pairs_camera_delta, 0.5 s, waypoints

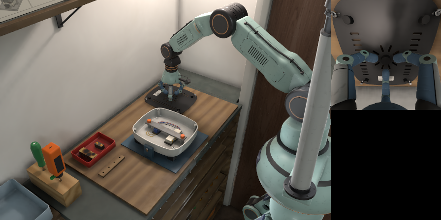R 27 -69 1495, 0 78 62, -90 27 -34, 38, tips 0 -27 133, 24 13 132, -23 13 132. Base. Camera 892, 0 -79 -61

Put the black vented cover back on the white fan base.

position x=+0 y=+10 z=+7 rotation rx=+0.2 ry=-0.2 rz=+0.1 grip=+1 thumb thumb_x=+0 thumb_y=+0 thumb_z=+0 index index_x=+0 index_y=+0 index_z=+0 middle middle_x=+0 middle_y=+0 middle_z=+0 | base forward=+0 left=+0 turn_left=+0.0
